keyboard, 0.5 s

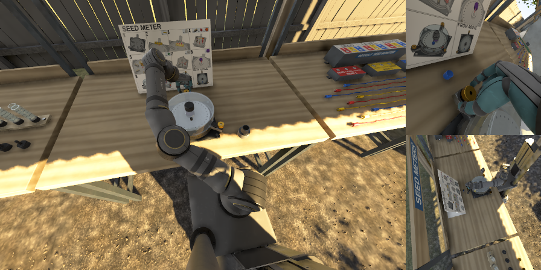R -84 455 541, 1 100 1, 87 -1 49, 22, tips 13 15 104, 13 63 105, 6 36 62. Base. Head -10 58. Camera 519, 0 85 53, 100 0 0

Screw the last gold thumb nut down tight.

> d1 f2 s1 q63
